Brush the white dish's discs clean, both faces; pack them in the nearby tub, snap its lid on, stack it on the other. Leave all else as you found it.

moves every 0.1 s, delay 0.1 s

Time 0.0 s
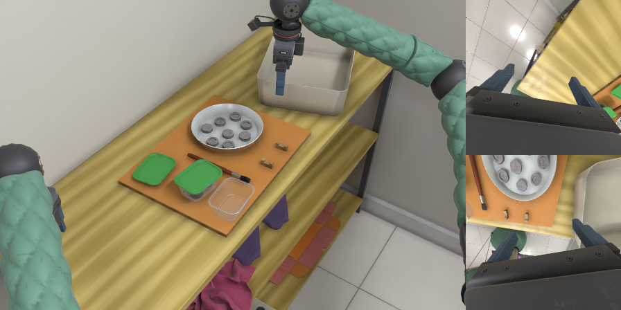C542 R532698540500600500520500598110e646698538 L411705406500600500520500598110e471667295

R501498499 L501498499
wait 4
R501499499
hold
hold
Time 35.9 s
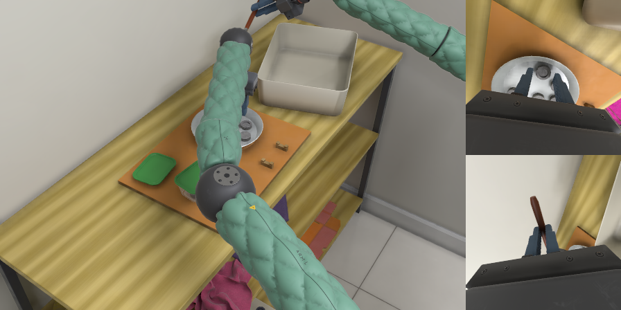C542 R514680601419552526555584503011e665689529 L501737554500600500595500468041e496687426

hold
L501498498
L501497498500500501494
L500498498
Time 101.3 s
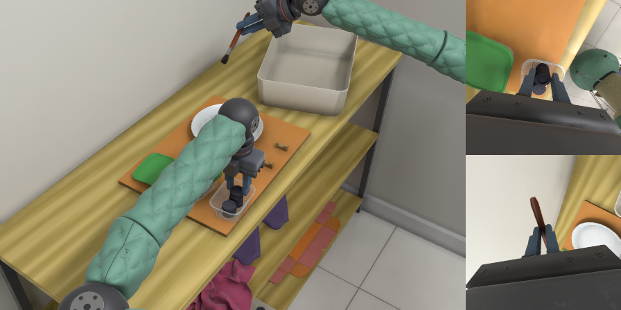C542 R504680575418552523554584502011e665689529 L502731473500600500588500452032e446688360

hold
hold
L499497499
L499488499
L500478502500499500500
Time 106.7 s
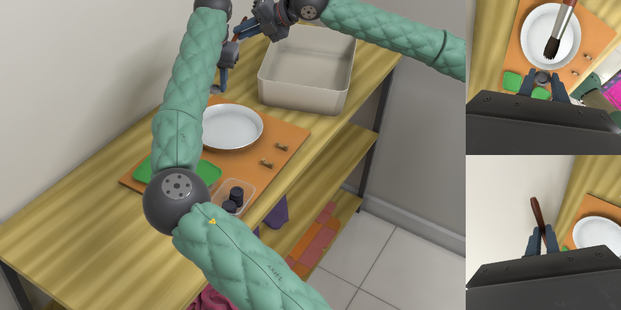C542 R501680567418553523555584502011e664687529 L488694530500600500594500465032e479666406

R499499497500499500500 L499497499
hold
hold
hold
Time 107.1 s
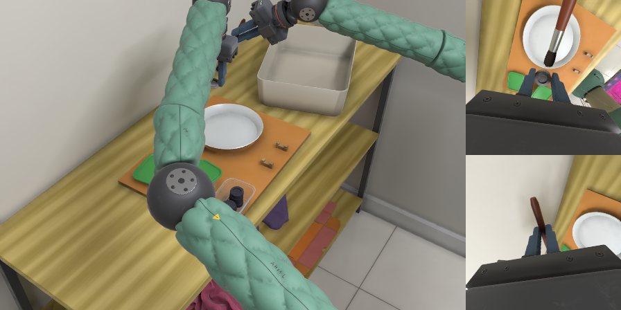C542 R501680566418553522555584502011e664687529 L487693530500600500593501464032e479666406

hold
hold
L501499498
hold
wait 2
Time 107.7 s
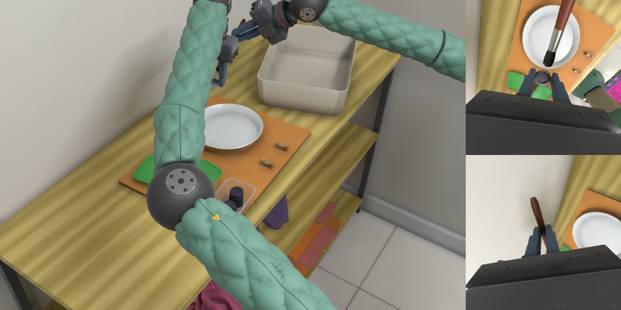C542 R501680566418553522555584502011e664687529 L488693530499600500593501464032e479666406

R494501489501501500500 L500498498
R487504479
R484505469
R487505468e487504500
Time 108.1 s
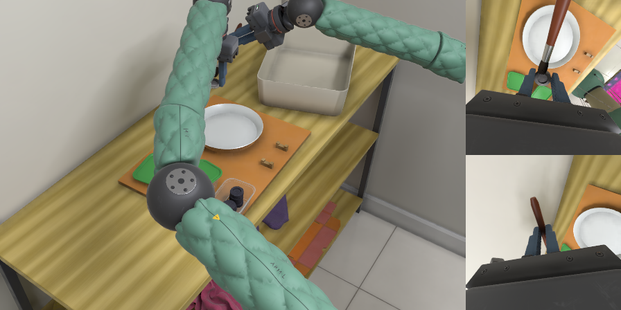C542 R497681560419552525555584502011e662687529 L487693529499600500593500464032e478666406

R496504484e494504500
R508502509
R507501503501500499500
R500501486
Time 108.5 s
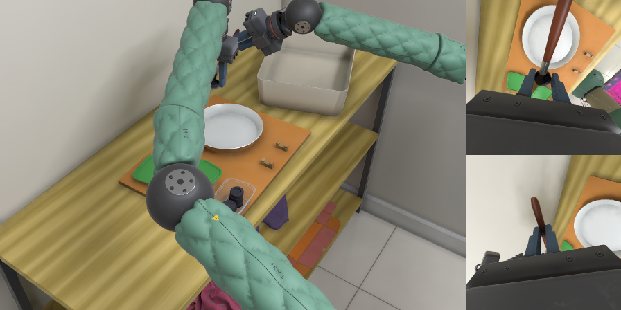C542 R497682557418552523554584501011e663687529 L488693530500600500593501464032e478666406

R502500493
R509501513501500499500
R513506527496500501500
R510513527490500504500e502518501
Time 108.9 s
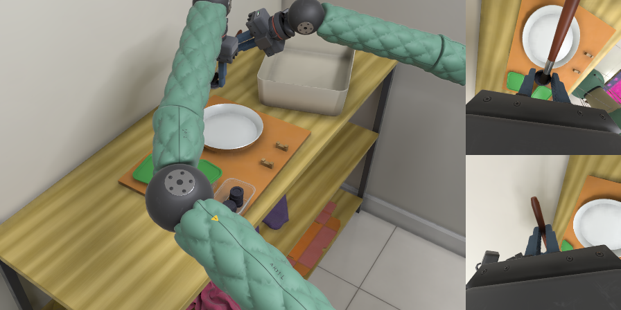C542 R499683560417552521553585498011e665690529 L488693530500600501593501464032e478666406

R505523521486500505500e499524501
R501529511485500506500e498528501
R498532501483500507500
R496531495483500507500
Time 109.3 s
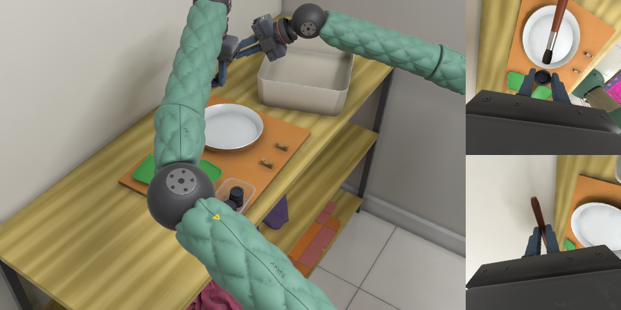C542 R500696566413548509545587479011e667699529 L488693530499600501593501464032e478666406

R493525487483500507500
R490516480485500506500
R487503471491500504500
R488494469
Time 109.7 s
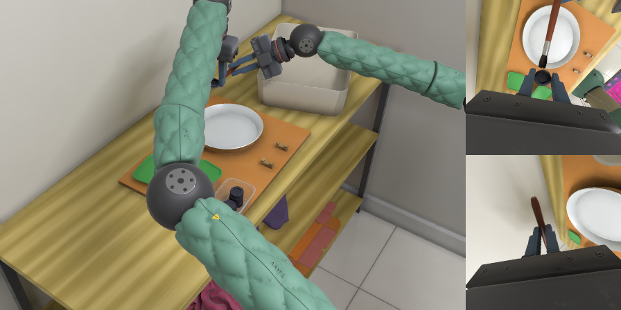C542 R496704559409541500538584461011e666708529 L488693530499600500593501464032e478666406

R498493489
R509495510e498503500
R507497503
R500497485
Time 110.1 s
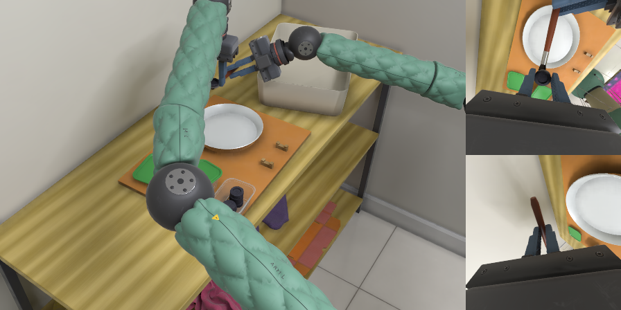C542 R497703557409542500538584461011e668707529 L488693530499600500593501464032e479666406

R501497491
R509498512 L499500496
R511503524 L502505487500501499500
R507507521499500500500 L504510476
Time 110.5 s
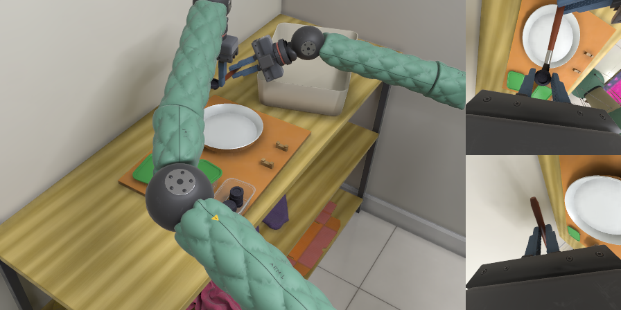C542 R499703560409541500538584461011e669708529 L488693528500600500593500463032e477667404

R501506507500498498500 L505516461500502500500
R497502492501495496500 L507520451500503500500e469517467
R494500481501491493500 L508522447500503499500e470517465
R493500476501487491500 L508521447500503499500e473518466
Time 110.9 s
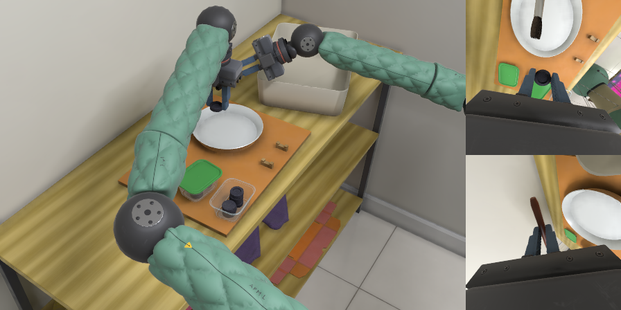C542 R499705559412546494545582465011e666709529 L491702510499600501592501460032e463672388

R492502473501485489500 L509522447499503499500e475520465
R492502472501485489500e468493499 L509523448499503499500e477520465
R492502472501485489500e467492498 L509523448e479519465
R492502472502485489500e464493497 L509522447499502499500e481520465
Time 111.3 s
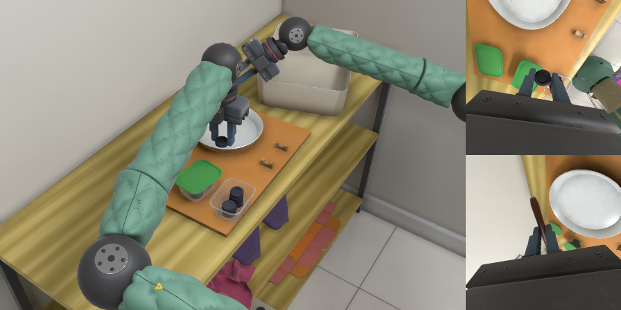C542 R495707548423560476564573478011e656705529 L494712488500600501590501456032e452678370

R493502472502485489500e464494496 L508522447499503499500e483519465
R493501475501486490500e465493496 L508522449499503499500e485518466
R495500481501490492500 L507517458500502500500e489513472
R497500487501493495500 L505512470500502500500
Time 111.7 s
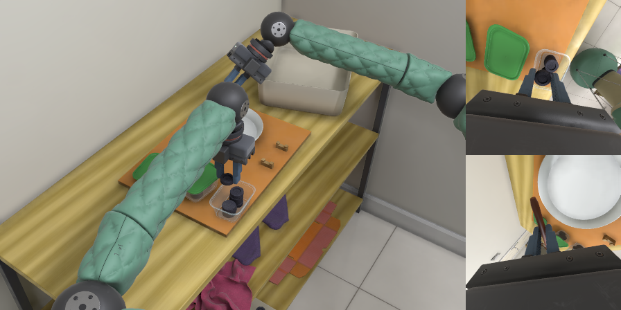C542 R492708538439570464577564493011e645701528 L497722468500600500588500453032e445684354

L503505485
R501500498500499499500 L502501494
hold
hold
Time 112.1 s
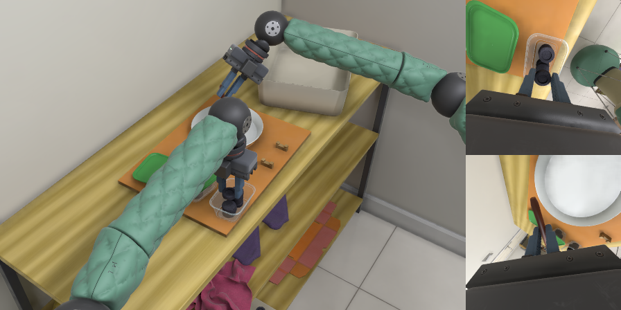C542 R492709537441572462578562496011e643700528 L498724464500600500588500452032e444685351

hold
hold
L501499500
R501499500 L501499501
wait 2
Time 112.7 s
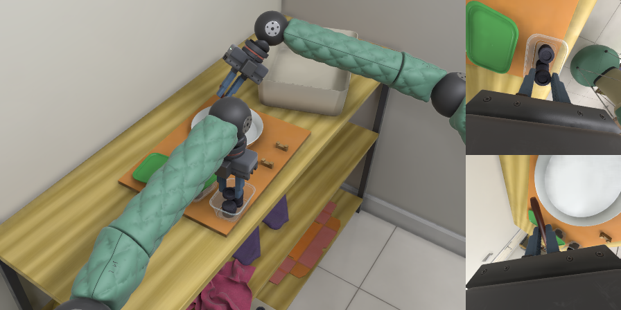C542 R492709537441572462578562496011e644700528 L498724464500600500588500452032e444685352

hold
R498499492501495497500 L499506499
R496500484503490493500 L499513500
R493502474505484490500 L499517500
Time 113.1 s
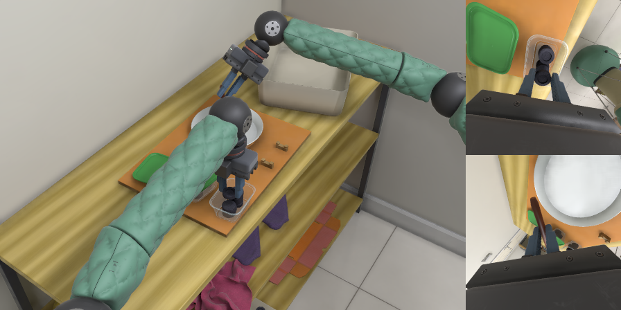C542 R491709535445574460580560500011e639699527 L498725465500600500588500452032e444686351

R493503470507480488500 L499515499
R493503468508478486500 L500509499
R493505470509478486500 L501502499500500500510
R493508471510478487500e452484482
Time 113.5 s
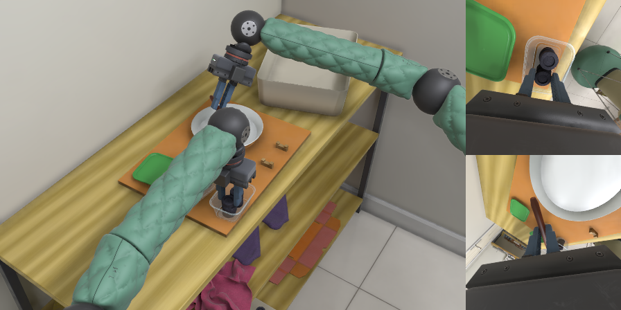C542 R488711523472585456585543530011e622692522 L498731465500600500588500452032e443689352

R495512474510479489500 L501499499
R495515477511479490500
R496521479512478490500
R496525481513478490500 L501498500
